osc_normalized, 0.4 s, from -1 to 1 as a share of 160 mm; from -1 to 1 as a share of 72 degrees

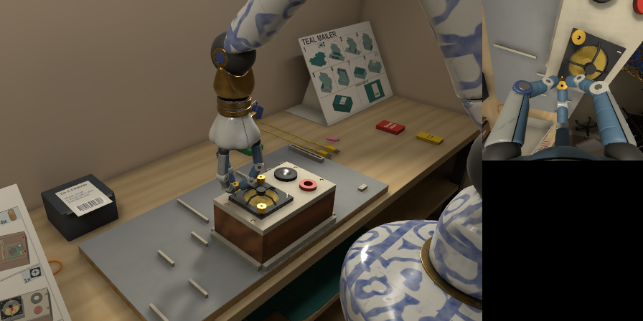R 476 86 152, 0 0 -100, -98 20 0, 12, tips 0 -15 146, 12 7 146, -12 6 146. Base. Camera -30 545 584, 64 -60 -49, -68 -73 0

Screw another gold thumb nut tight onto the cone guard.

[-0.007, 0.003, -0.024, -0.001, -0.011, -0.006, 1.00, 0.000, 0.000, 0.000, 0.000, 0.000, 0.000, 0.000, 0.000, 0.000, 0.000, 0.000, 0.000]
